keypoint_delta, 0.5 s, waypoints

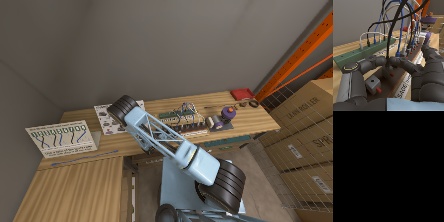R 43 904 496, 67 10 73, 74 1 -68, 5, tips 0 -17 158, 30 94 177, 0 11 161, -30 95 176. Base. Head 3 53. Camera 1004, 0 80 60, 100 0 0

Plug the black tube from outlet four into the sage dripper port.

R501512499501500498494500505t500516490i500500500m500474480r500500500 B500500500
